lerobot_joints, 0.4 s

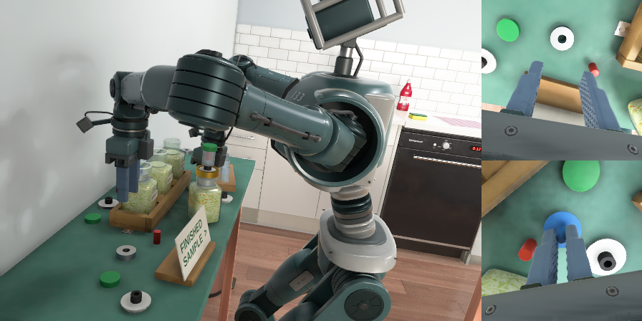R joints 102 35 -116 128 -102 72 -62, 350 -123 47, 13 -5 -99, -39 -92 0, 10. L joints 117 50 -116 109 -75 80 -126, 435 227 153, 0 0 -100, 0 -100 0, 40. Torso joints 363. Base. Camera 145 936 485, 9 -95 -31, -98 -13 11
{"right_j1.pos": 101.9, "right_j2.pos": 34.7, "right_j3.pos": -116.4, "right_j4.pos": 128.0, "right_j5.pos": -102.2, "right_j6.pos": 72.2, "right_j7.pos": -62.5, "right_grip.pos": 9, "left_j1.pos": 117.0, "left_j2.pos": 49.6, "left_j3.pos": -116.2, "left_j4.pos": 108.6, "left_j5.pos": -75.1, "left_j6.pos": 80.4, "left_j7.pos": -126.5, "left_grip.pos": 36, "t1.pos": 362.9, "forward.pos": 0.0, "left.pos": 0.0, "turn_left.pos": 0.0}

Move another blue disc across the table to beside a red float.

{"right_j1.pos": 100.7, "right_j2.pos": 34.4, "right_j3.pos": -117.1, "right_j4.pos": 127.7, "right_j5.pos": -104.0, "right_j6.pos": 71.7, "right_j7.pos": -61.9, "right_grip.pos": 6, "left_j1.pos": 117.0, "left_j2.pos": 49.7, "left_j3.pos": -116.2, "left_j4.pos": 108.6, "left_j5.pos": -75.2, "left_j6.pos": 80.4, "left_j7.pos": -126.5, "left_grip.pos": 36, "t1.pos": 362.9, "forward.pos": -0.2, "left.pos": -0.2, "turn_left.pos": 0.0}
